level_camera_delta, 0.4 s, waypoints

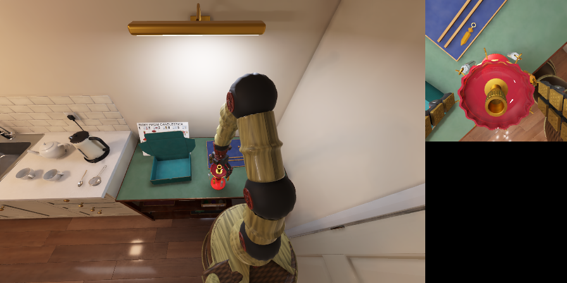R 46 850 446, 0 100 -1, 75 0 -66, 132. Base. Camera 1080, 0 78 63, 100 0 0

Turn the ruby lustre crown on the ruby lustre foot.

R500500499501500500473 B500500500
